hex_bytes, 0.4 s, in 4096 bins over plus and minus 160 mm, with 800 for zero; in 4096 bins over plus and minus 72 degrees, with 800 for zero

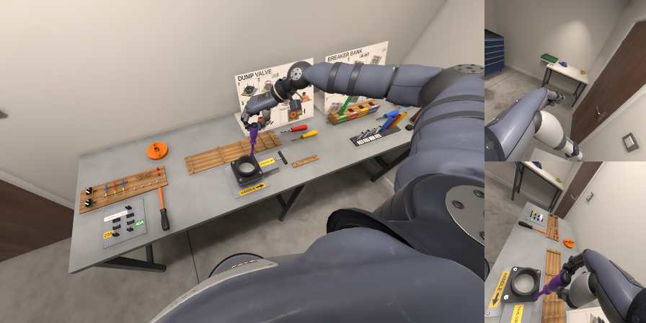R 44 488 463, -8 100 -4, -100 -7 4, 20, tips 15 29 124, 22 65 125, 6 63 125, -11 43 56, -22 42 51. L -506 153 99, -65 54 53, 63 0 78, 96, tips 15 12 123, 21 -106 124, 4 -106 125, -13 -107 122, -28 -104 102. Base. Head -22 57. Camera 1616, 0 84 54, 100 0 0

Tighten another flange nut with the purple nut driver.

80B7F48007E07C6AB1F2B800800800800800800800800800800800800800800800800800800800800800000800800800800800800800800800800800800800800800800800800800800
